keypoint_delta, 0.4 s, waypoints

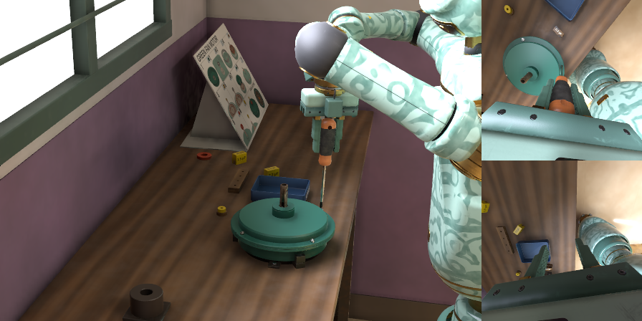R 250 610 1857, 0 100 0, 100 0 -4, 52. L 186 596 1580, -2 100 -1, 99 2 16, 31. Base. Camera 801, 0 37 93, 100 -1 0

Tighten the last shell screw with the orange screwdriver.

R500500500 L500507500476499525522500477 B500500500
